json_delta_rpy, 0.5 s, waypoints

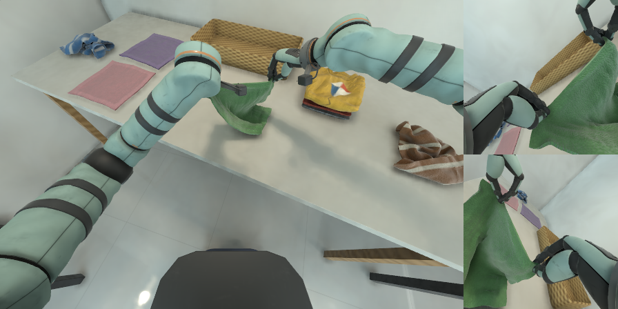R 645 -126 156, 21 15 -97, 77 59 26, 0, tips 13 40 102, 18 48 106, 4 39 101. L 611 47 157, 31 1 -95, -95 -2 -31, 0, tips 11 -42 100, 18 -42 103, 2 -47 105. Base. Head 0 45. Camera 201 -1 467, 51 0 -86, 0 -100 0

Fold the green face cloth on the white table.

{"right": {"position": {"x": 28.0, "y": 6.1, "z": 64.6}, "rotation": {"roll": 4.6, "pitch": -6.5, "yaw": -7.3}, "thumb": {"thumb_x": 4.4, "thumb_y": 23.1, "thumb_z": -14.0}, "index": {"index_x": -2.8, "index_y": -23.0, "index_z": -11.5}, "middle": {"middle_x": 0.3, "middle_y": -2.0, "middle_z": -1.0}}, "left": {"position": {"x": 48.8, "y": 14.5, "z": 65.9}, "rotation": {"roll": -0.1, "pitch": -6.5, "yaw": -4.4}, "thumb": {"thumb_x": 5.6, "thumb_y": -20.2, "thumb_z": -12.4}, "index": {"index_x": -2.0, "index_y": 16.0, "index_z": -9.0}, "middle": {"middle_x": 1.5, "middle_y": 11.6, "middle_z": -5.9}}, "base": {"forward": 0.1, "left": 0.1, "turn_left": 0.0}, "head": {"pan": 0.1, "tilt": 0.0}}
